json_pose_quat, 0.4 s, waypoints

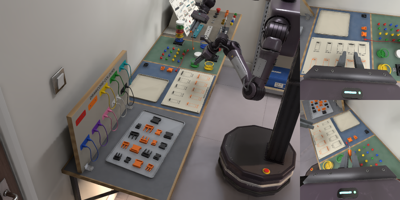R 583 -121 213, 29 65 -70, 92 -40 0, 10. L 470 159 164, 62 1 -79, 2 -100 0, 24. Base. Camera 68 1883 1276, 29 -72 -63, -93 -37 0
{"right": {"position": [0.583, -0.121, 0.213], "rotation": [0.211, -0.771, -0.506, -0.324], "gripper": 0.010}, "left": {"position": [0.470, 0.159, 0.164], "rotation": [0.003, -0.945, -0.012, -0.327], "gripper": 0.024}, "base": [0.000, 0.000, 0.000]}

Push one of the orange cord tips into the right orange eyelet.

{"right": {"position": [0.579, -0.131, 0.316], "rotation": [0.170, -0.829, -0.332, -0.416], "gripper": 0.000}}
